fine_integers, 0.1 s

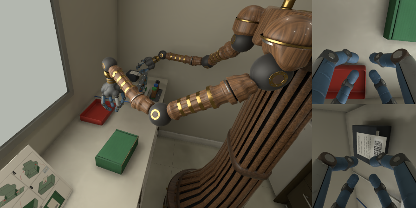R 807 -712 142, 74 -5 -67, -43 73 -53, 41, tips 0 -31 179, 30 0 179, 0 30 179, -31 0 179. L 756 25 180, -9 0 -100, -72 70 6, 40, tips 0 30 179, 29 0 178, 0 -30 179, -29 0 179. Base. Camera 378 876 846, 11 -82 -56, -97 -21 12
80698,-71198,14236,-8283,21904,-4350,4138,0,-3086,17875,3036,-19,17880,-9,3013,17902,-3088,-16,17900,75612,2476,17963,11937,-28187,-490,3985,0,2956,17866,2919,5,17826,25,-2989,17875,-2925,25,17860,0,0,0

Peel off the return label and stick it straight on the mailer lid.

78290,-73627,12306,-8018,21688,-4527,4163,0,-3094,17875,3094,-19,17901,-8,3068,17927,-3059,-17,17936,75582,2478,17980,11936,-28181,-506,4006,0,2966,17866,2931,3,17823,26,-3001,17872,-2937,25,17856,2,-4,-3
